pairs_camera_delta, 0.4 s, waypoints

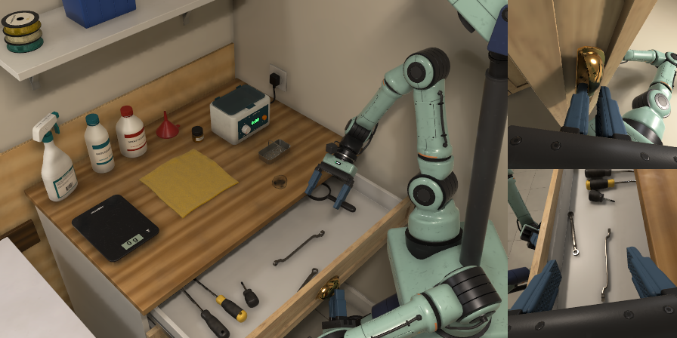R 201 84 1625, -47 88 -3, -79 -41 45, 86. L 234 353 1572, 0 -94 33, 43 -30 -85, 15. Camera 1329, 0 -75 -67

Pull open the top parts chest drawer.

R: position x=-32 y=+69 z=+41 rotation rx=-0.2 ry=+5.1 rz=+4.0 grip=-50 | L: position x=+0 y=-2 z=-1 rotation rx=+0.1 ry=-0.2 rz=+0.1 grip=-15
